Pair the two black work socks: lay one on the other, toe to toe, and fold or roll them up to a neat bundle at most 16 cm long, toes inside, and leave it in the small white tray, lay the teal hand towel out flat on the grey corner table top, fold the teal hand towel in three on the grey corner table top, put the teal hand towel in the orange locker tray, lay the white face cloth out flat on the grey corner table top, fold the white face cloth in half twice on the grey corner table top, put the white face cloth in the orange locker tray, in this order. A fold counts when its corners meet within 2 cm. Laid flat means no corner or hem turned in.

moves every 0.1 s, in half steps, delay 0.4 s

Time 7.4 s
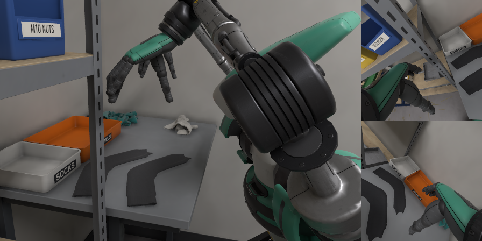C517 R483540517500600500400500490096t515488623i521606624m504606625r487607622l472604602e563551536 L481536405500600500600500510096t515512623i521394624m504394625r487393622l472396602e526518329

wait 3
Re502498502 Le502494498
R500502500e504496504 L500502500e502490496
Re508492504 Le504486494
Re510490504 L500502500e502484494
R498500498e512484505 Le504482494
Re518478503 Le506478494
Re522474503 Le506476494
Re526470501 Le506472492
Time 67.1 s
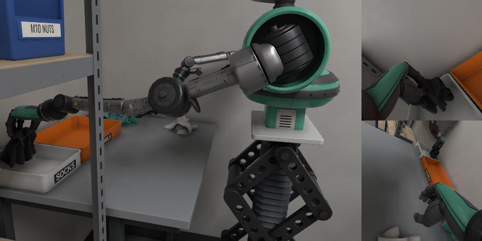C517 R493584568500600500420500440040t515519624i521574625m504575625r487575622l472577609e590518601 L375588476452587512585550480006t511468625i522447626m506447627r487451623l472451609e496543434

L547532488498500490500
L543530490497500488500
L534524494496500490500
L518514495498500494500
hold
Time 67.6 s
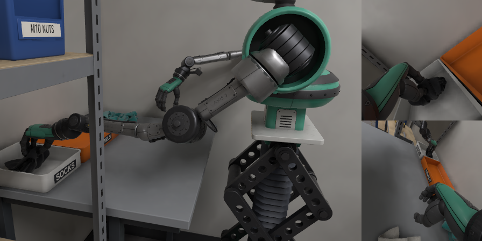C517 R493584568500600500420500440040t515519624i521574625m504575625r487575622l472577609e590519601 L387601473453588511585548480006t511468625i522447626m506447627r487451623l472451609e506558428

hold
hold
hold
hold
L502498502
hold
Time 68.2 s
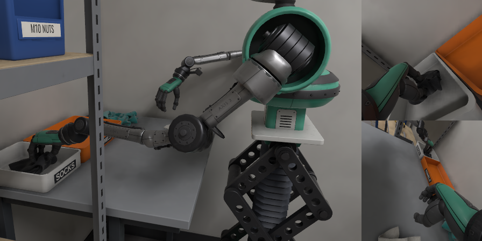C517 R493584568500600500420500440040t515519624i521574625m504575625r487575622l472577609e590519601 L393605472459591510588543479006t511468625i522447626m506447627r487451623l472451609e510563424

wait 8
Li497524489
Lt507465485i498518492m498510494r501502498l499496501
Lt505487495i499496500m498494498r500492500l498486502
Lt504509500i501483500m498483499r499478500l500475500
Lt504516500i503480499m500480499r500475500
Lt502519500i502482497m500483498r501483499l501490499
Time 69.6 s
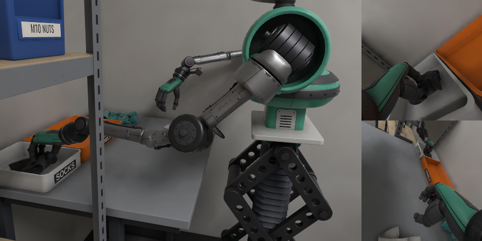C517 R493584568500600500420500440040t515519624i521574625m504575625r487575622l472577609e590519601 L393605472459591510588543479006t511468625i520447626m506447627r487450623l472450610e510563424

Lt501511500i501491499m500492500l501493499
Lt500503500m500498500
Lt500499500i499501500
Lt500498500i499501500
hold
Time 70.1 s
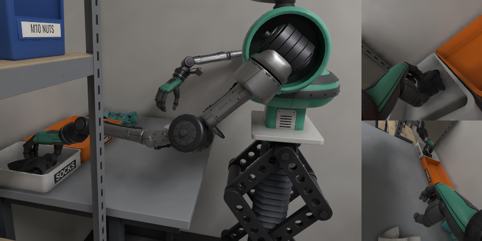C517 R493584568500600500420500440040t515519624i521574625m504575625r487575622l472577609e590519601 L393605472459591510588542479044t515483624i521424625m504424625r487424622l472426610e510563424

L502498498
hold
hold
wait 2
L502498500
hold
